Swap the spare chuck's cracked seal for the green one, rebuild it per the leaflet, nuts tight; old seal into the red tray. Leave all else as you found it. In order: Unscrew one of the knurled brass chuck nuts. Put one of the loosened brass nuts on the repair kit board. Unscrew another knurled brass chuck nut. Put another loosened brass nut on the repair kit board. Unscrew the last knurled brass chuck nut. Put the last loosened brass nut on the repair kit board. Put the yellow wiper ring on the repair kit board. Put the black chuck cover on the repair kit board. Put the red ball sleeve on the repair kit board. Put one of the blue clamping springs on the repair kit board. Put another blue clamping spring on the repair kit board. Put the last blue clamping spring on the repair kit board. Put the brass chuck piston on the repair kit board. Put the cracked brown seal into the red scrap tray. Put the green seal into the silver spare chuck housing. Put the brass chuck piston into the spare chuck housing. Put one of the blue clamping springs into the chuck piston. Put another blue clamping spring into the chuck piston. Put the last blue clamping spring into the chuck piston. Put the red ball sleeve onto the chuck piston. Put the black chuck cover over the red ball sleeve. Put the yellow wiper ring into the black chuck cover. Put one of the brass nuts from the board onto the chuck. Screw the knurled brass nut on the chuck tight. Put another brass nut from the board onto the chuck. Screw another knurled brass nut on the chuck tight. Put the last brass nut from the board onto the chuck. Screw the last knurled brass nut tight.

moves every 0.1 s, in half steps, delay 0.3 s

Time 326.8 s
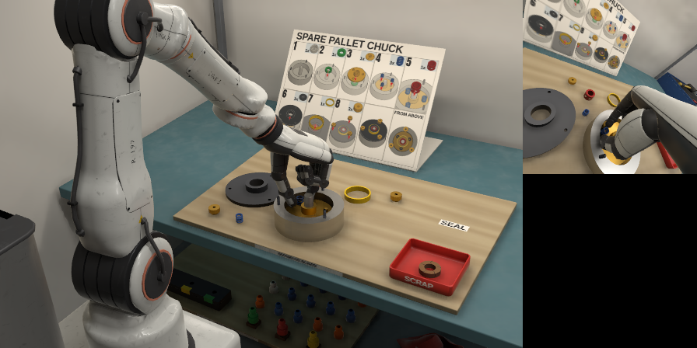C529 R511676545500600500589500546009t522545676i522588678m509563596r486559585l470557577e449550450

R500444509t499493500i499508500r500499506
R499452522499498502500t499492500i499508500m499500503r500499506l500500502
R498472537499494502500i500506500m499500503r500500503l501500502
R498490549500492500500m499500503r500500502l501500502
R498500554500494500500m500500503r500500502l500500502
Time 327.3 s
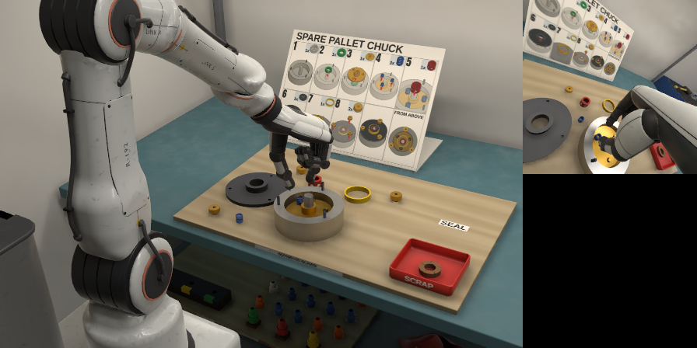C529 R511665546500600501589499546016t521540677i521593678m509563599r486557590l469556579e447549445

R498504554500494500500l500500503
R499520543500494500500m500499502
R499538527m500499502
R500552512503498499500l501499501
R499560502
